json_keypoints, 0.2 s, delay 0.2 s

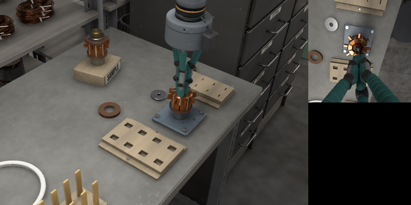R 556 132 113, 0 1 -100, -69 -72 0, 3. Camera 247 849 689, 37 -69 -62, -86 -50 4
{"arm": {"points": [556.4, 130.6, 232.7, 564.1, 139.8, 112.7, 548.1, 123.2, 112.6]}}

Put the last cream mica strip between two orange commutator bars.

{"arm": {"points": [556.1, 130.6, 224.5, 562.9, 138.7, 104.6, 549.0, 124.3, 104.5]}}
